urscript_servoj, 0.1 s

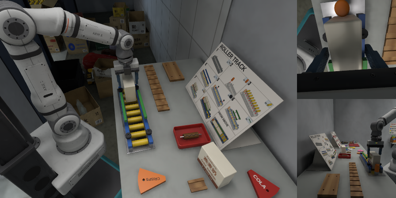R joints 17 -6 126 0 59 116, 380 -101 115, 0 0 -100, 73 -69 1, 74. Torso joints 360. Base. Camera -152 -588 683, 60 41 -69, 56 -83 -1
servoj([0.3023, -0.1045, 2.2028, -0.0031, 1.0381, 2.0288])
rq_move(84)
set_torso([0.360])
set_base([0.000, 0.000, 0.0000])

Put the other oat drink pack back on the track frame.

servoj([0.3003, -0.1332, 2.1556, -0.0030, 1.1138, 2.0307])
set_base([0.000, 0.000, 0.0005])
